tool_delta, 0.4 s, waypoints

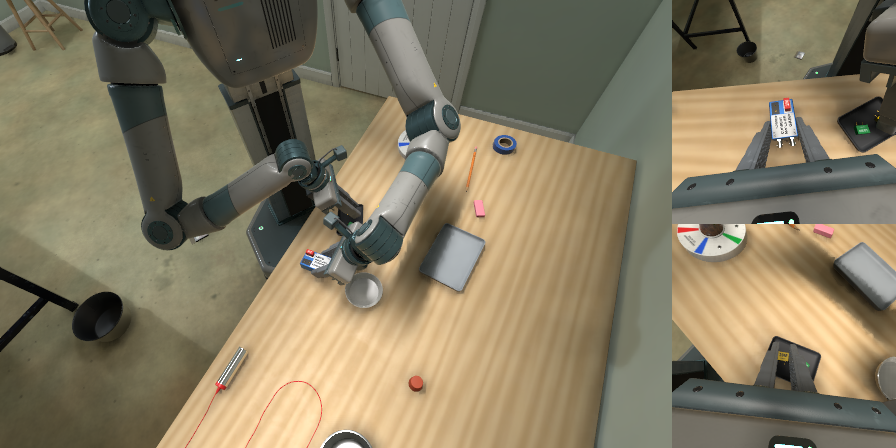R -25 791 543, 46 88 8, 18 0 -98, 19. L -108 792 385, -52 82 23, 41 0 91, 44. Camera 819, -8 84 53, 100 9 0

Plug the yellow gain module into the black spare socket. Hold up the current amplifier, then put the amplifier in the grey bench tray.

R554574407524531469481 L493501390535502542490
